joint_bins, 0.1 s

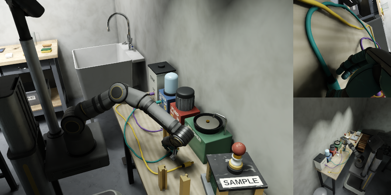R joints 14 55 -43 72 -121 -103 -2, 454 -198 23, 32 15 -93, -42 91 0, 31, tips 13 18 105, 18 61 106, 4 62 105. Torso joints 451. Base. Camera 126 -923 766, 25 83 -50, 95 -32 -5

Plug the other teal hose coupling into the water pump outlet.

128 128 128 128 128 128 128 97 128 128 128 128 128 128 128 128 128 128 128 128 128
